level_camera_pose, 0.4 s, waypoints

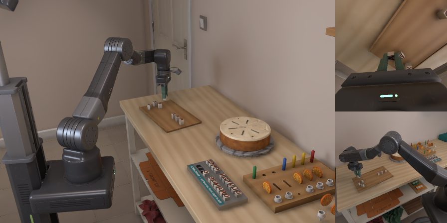R -45 730 1791, 0 100 0, -29 0 -96, 19. Base. Camera 802, -2 42 91, 100 4 0
R489682698500600500471500404019 B500500500

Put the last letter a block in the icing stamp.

R497677660500600499453499412012
